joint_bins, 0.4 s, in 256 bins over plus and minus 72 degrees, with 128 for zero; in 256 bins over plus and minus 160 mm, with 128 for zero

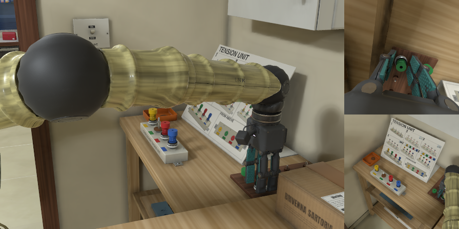R joints 111 22 64 78 -67 -77 28, 871 -48 0, 0 0 -100, -37 93 0, 39. Torso joints 491. Camera 700 -866 443, -5 94 -33, 100 5 0

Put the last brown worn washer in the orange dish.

129 128 128 128 129 127 128 88 128
